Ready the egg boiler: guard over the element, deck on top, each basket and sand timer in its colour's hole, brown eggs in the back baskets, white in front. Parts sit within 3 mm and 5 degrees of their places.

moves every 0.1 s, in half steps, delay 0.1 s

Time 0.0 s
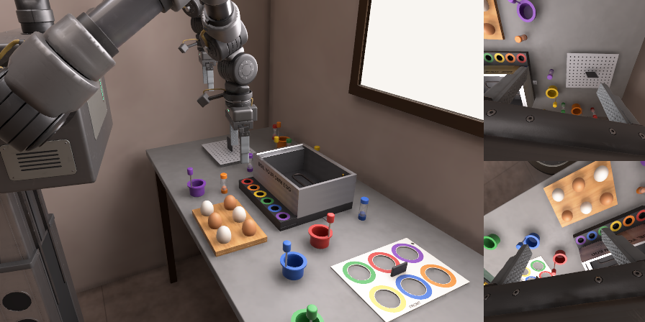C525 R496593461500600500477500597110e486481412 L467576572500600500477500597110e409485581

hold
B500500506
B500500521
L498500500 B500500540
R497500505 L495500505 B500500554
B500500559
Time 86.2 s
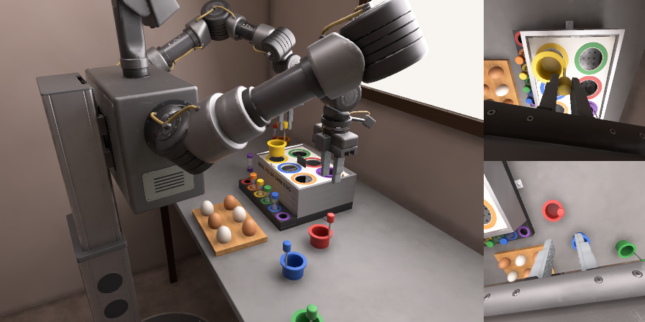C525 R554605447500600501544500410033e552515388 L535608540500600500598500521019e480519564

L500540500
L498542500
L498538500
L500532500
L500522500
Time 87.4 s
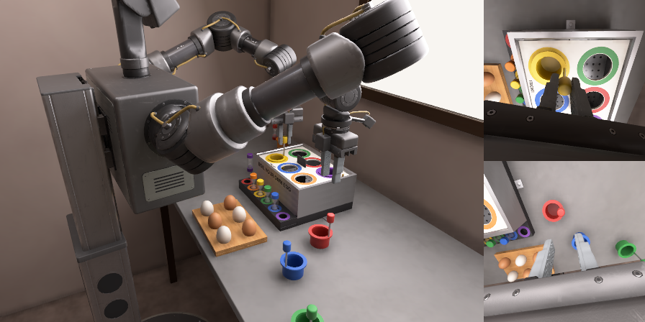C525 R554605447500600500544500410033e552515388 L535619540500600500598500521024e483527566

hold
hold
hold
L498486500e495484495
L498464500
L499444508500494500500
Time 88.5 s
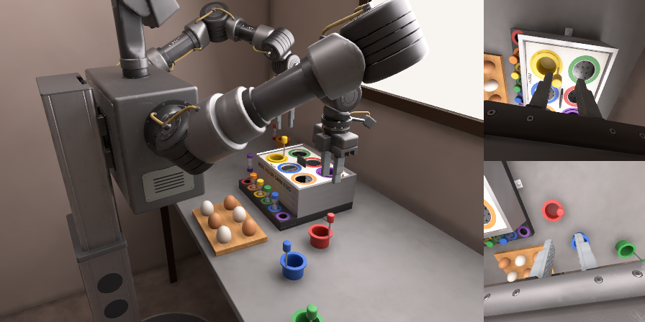C525 R554605446500600501544500410033e552515388 L535607551502600496589500546036e475522574

L506514612493430493500
L506514612493430493500e466528554
L506514612494430491500
L506514614496430490500
L507514616496430490500
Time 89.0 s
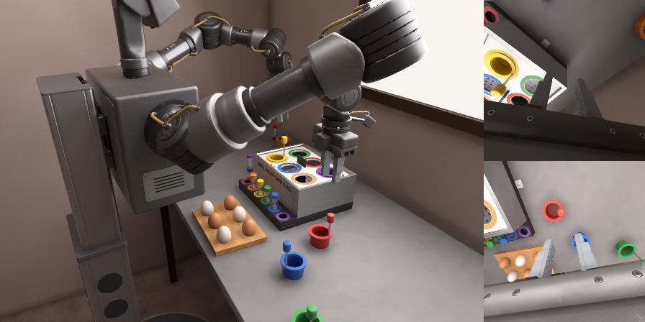C525 R554605447500600501544500410033e552515388 L537611583513599494539500592036e467531588

L507516616498430490500
L509514616500430488500
L508514614502430488500
L507512616502430489500
L505514617502430489500
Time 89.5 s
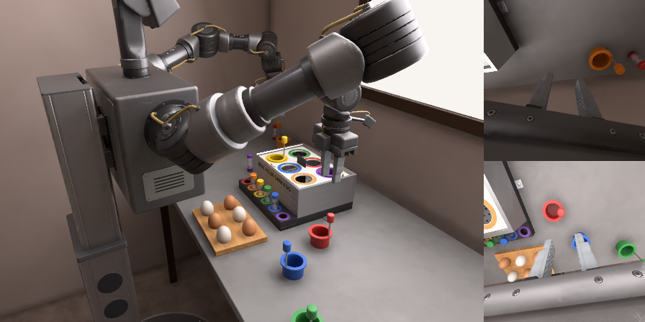C525 R554605447500600500544500410033e552515388 L539615613523597505478500597036e464539594

L506518614504432489500
L505524607507436491500e534536482
L506532586507450493500
L504542552505468495500
L502538524504486499500
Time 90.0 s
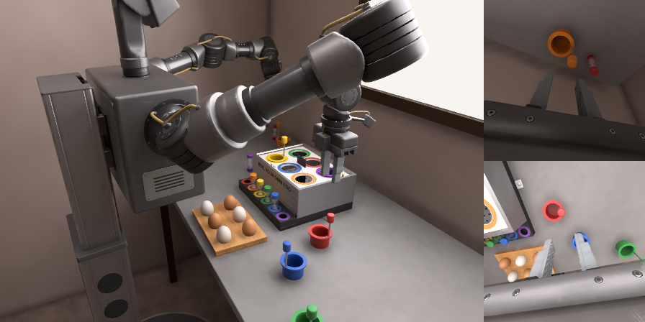C525 R554605447500600500544500410033e552515388 L539621637523595519436501577036e471550590

L501520508502496500500
hold
L500500498
hold
hold
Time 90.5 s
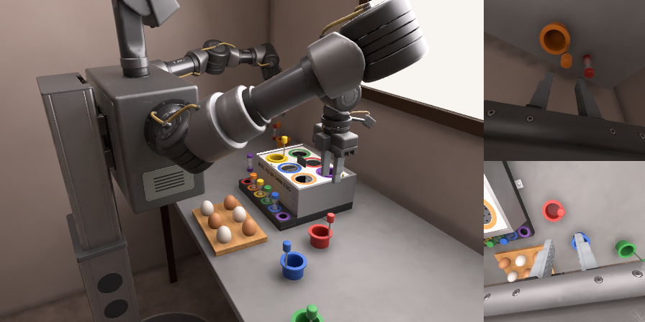C525 R554605447500600500544500410033e552515388 L539625638523595521433500574036e472552590

hold
L500520500
L500542500
L500562500
L502560500
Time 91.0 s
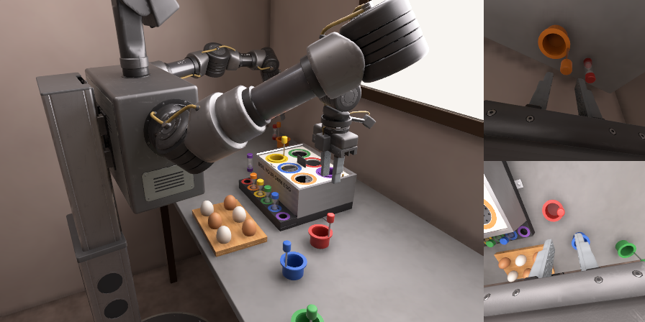C525 R554605447500600500544500410033e552515388 L539634638523595521433500574036e472556590

L500552500
L500536500
L500518500
hold
hold
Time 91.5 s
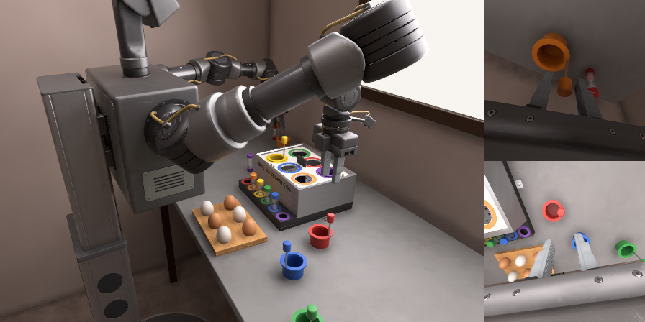C525 R554605447500600500544500410033e552515388 L540640638523595521433500574036e473562590

hold
L500498500500500500494
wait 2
L500500500500500500494
hold
L498500500500500500494
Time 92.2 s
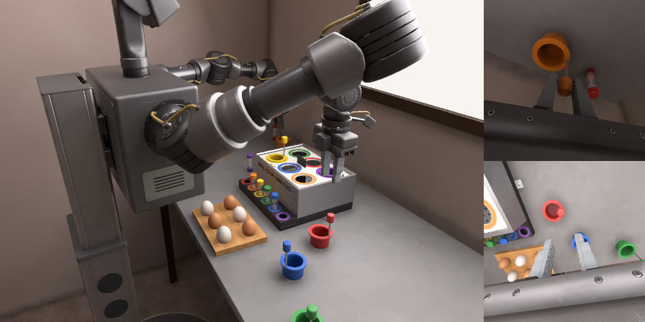C525 R554605447500600500544500410033e552515388 L540640638523595521433500574024e473562590

hold
L500500500500500500494
hold
hold
L500486498
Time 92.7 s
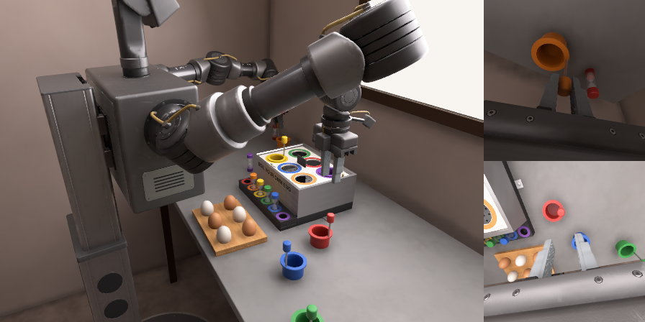C525 R554605447500600500544500410033e552515388 L540640638523595521433500574019e473562590

L499462494500502500500
L502438475500508500500
L505426444500520500500e465432524
L509426418500532500500e457428525
L510434401498538500500e466436516
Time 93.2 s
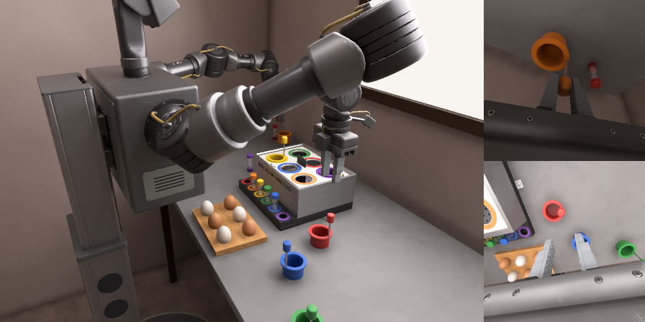C525 R554605447500600500544500410033e552515388 L541626629525595518443499582018e467549594

L513440391498542500500
L512444389498542500500
L513444391498542500500
L512442389498544500500
L510444389500544502500
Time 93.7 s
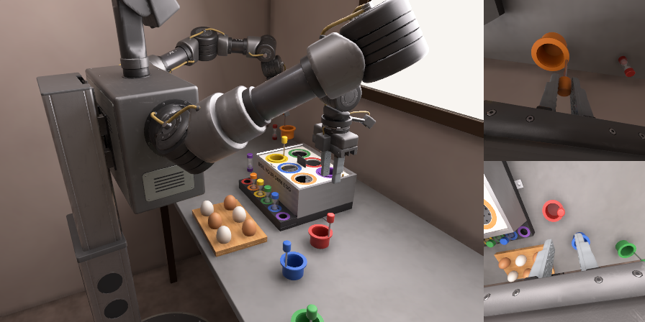C525 R554605447500600500544500410033e552515388 L544611601530595507477500597018e462537594

L512444389500542500500e508454474
L513444391498542500500
L511444391498542500500
L511444391500542500500
L511444393500542500500
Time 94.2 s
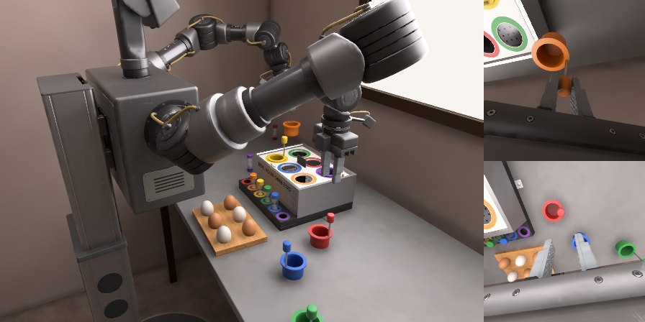C525 R554605447500600500544500410033e552515388 L547597573531595496514500599018e465527587

L511446391500542500500
L510452387498544500500e526462449
L511466383498544500500
L511484381500546500500
L511506381500546500500
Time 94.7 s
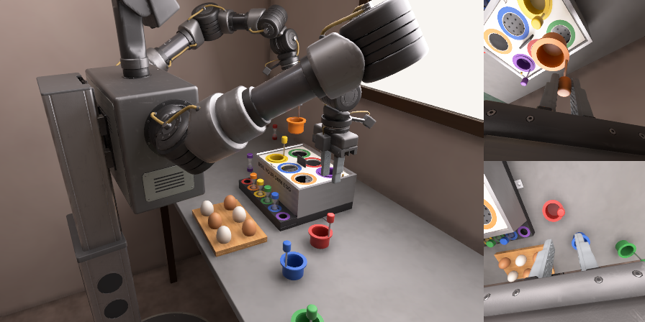C525 R554605447500600500544500410033e552515388 L550586543527595484551500586018e472519574

L511520383500546500500
L509530383498546500500
L509534383498546500500e543510438
L508538385500544500500e544512432
L509542391500542500500
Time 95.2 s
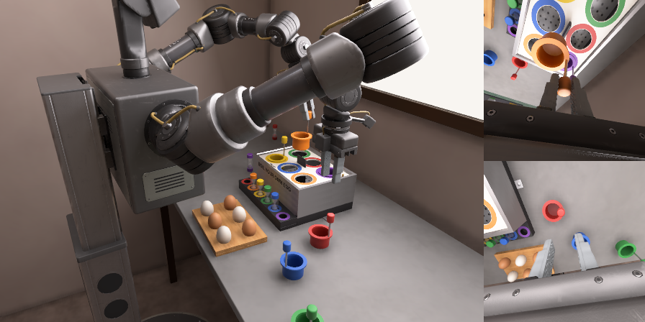C525 R554605447500600500544500410033e552515388 L553593516519595475579500562018e484522559

L506548414500532500500
L504554449500520500500
L501546480498510498500
L499524496
L498504502500500500500
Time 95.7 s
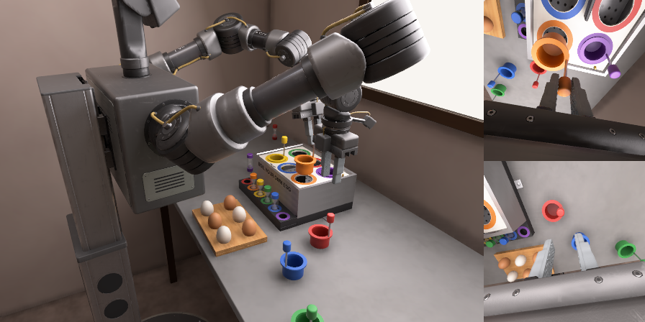C525 R554605447500600500544500410033e552515388 L554605501514595472590500544018e490529552

hold
L500498498
L500502500
L500514502500498500500
L498528502500496500500
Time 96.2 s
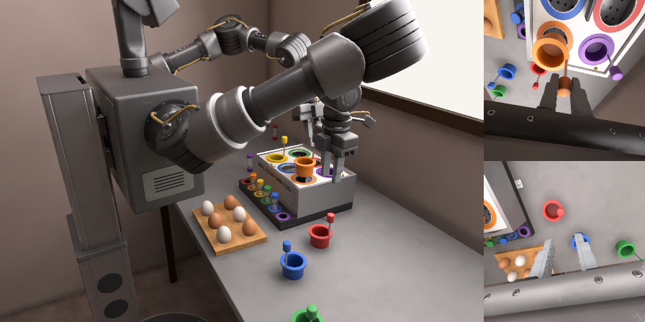C525 R554605446500600501544500410033e552515388 L554605501513595472590500544018e490529552

L498538500500496500500
L500540498
L500540498
L500540500
L500532502
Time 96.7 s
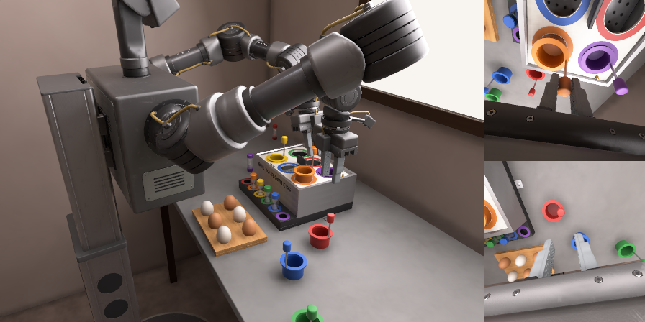C525 R554605447500600501544500410033e552515388 L554615500514595473589500546018e492536553

L500522502
L498510500
hold
hold
hold
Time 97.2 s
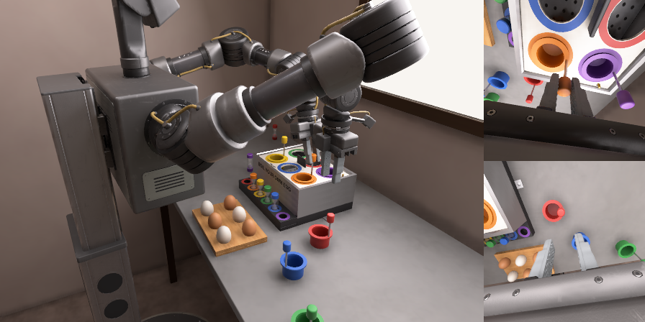C525 R554605447500600500544500410033e552515388 L554619501514595473589500546018e493538553

L500500500500500500517
hold
hold
hold
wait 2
L500486500
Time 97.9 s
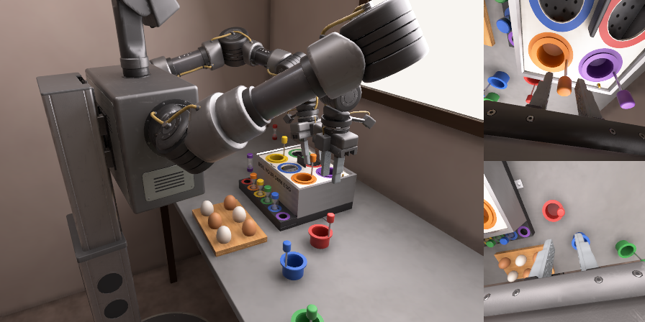C525 R554605447500600500544500410033e552515388 L554619501514595473589500546035e493538553

L500464500e491472497
L499442508500502500500e486456498
L495430519502506502500
L491442546507512503500
L489472579511520504500
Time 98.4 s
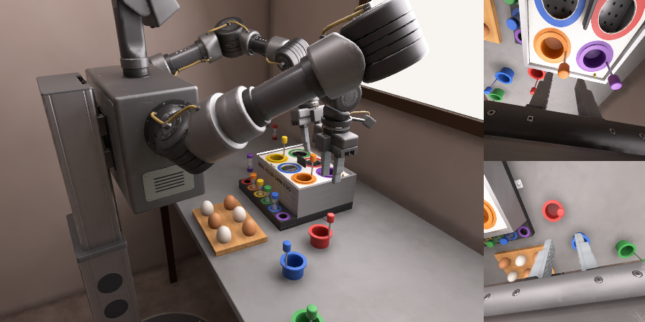C525 R554605447500600501544500410033e552515388 L553606505512596474591500542035e489528553

L487498605515526506500
L485510618517528507500
L483512618519528505500
L482512616519530505500e487482508
L484512616519530503500e489482506
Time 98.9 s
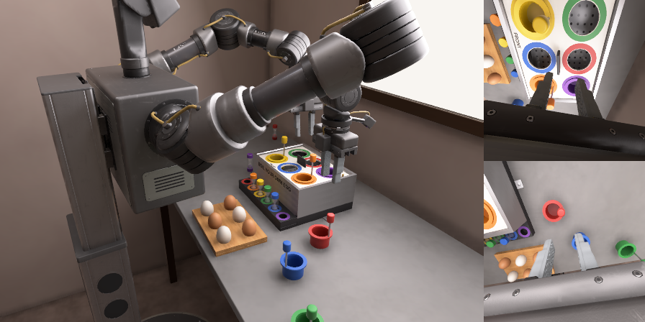C525 R554605447500600500544500410033e552515388 L549608534503599486598500519035e485524557

L485512618519530503500e489490510
L487516618518528501500e494506523
L487518620520528501500e495520531
L487520620520530499500e494526539
L487520618520530499500e489528542
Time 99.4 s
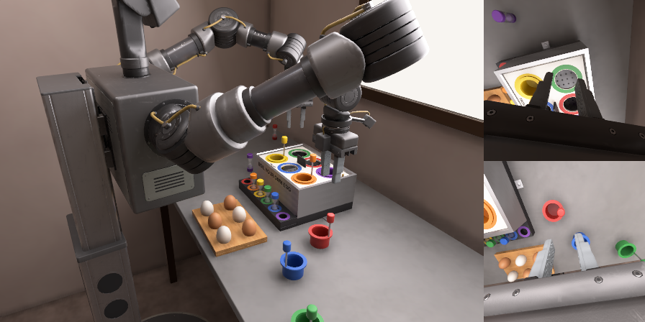C525 R554605447500600500544500410033e552515388 L546612564500600502600500492035e483526564

L487520618520530497500e485524545
L486520616520528497500e481526548
L489518617517530495500e478526552
L490520615517530495500e474530555
L491520617519530493500e469530558
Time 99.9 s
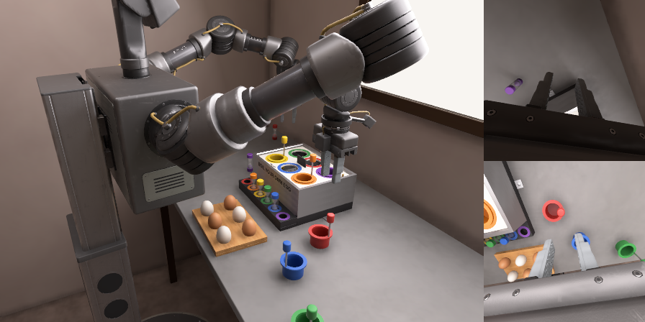C525 R554605447500600501544500410033e552515388 L542617594506598517594500467035e478533576

L490520615519528493500e467532556
L490518615517528491500e461532557
L490518613517530491500e457534558
L492518613516530489500e454534556
L492518613514530488500
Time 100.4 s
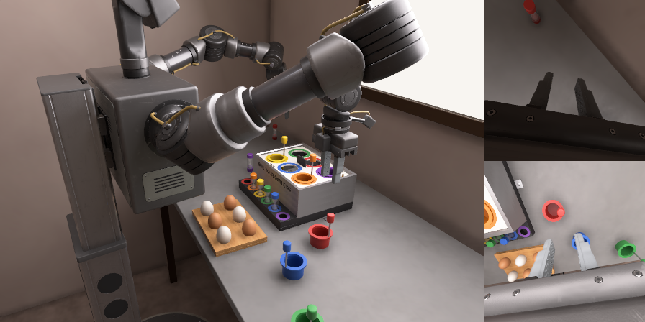C525 R554604447500600501544500410033e552515388 L540622623520594529582500443035e468541591

L492518615514530488500
L492518615514530488500e458538541
L493520608514528488500e463548536
L495526604512526486500e469558531
L495536582508522489500
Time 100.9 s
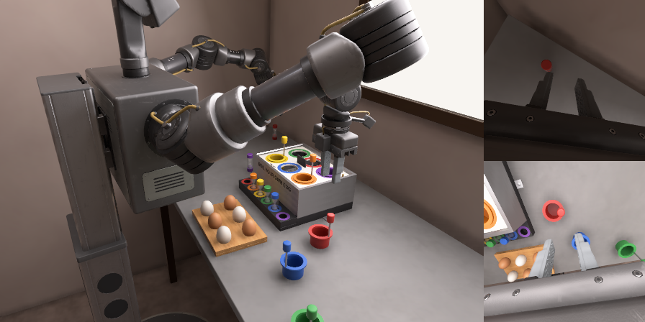C525 R554605447500600501544500410033e552515388 L537628655538587532564500423035e459552600

L498546549505514491500
L501540520503508495500
L503520506
L502502500
hold
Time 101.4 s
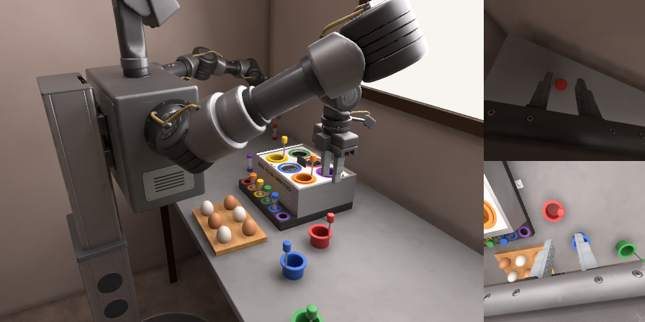C525 R554605447500600500544500410033e552515388 L537635659542585532560500420035e458559601

hold
L500520500
L500542500
L500556500
L500556500
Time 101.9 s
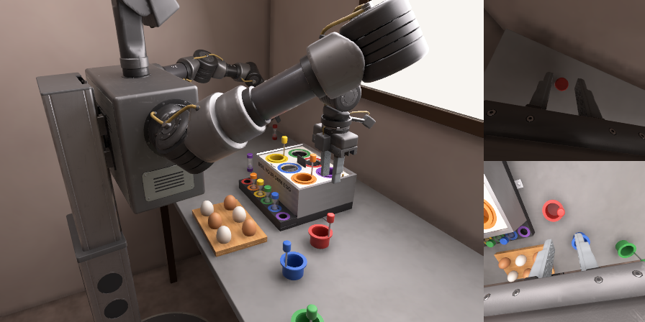C525 R554605447500600500544500410033e552515388 L537643659542585532560500420035e459564601

L500548500
L500534500
L500518500
hold
hold
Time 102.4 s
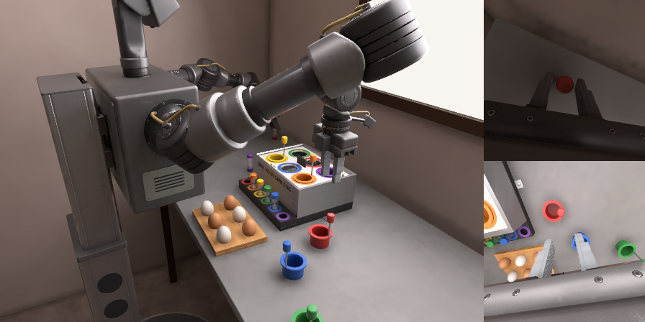C525 R554605447500600500544500410033e552515388 L537649659542585532560500420035e461570599

hold
L500498500500500500497
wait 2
L500500498500500500497
hold
L498500500500500500497
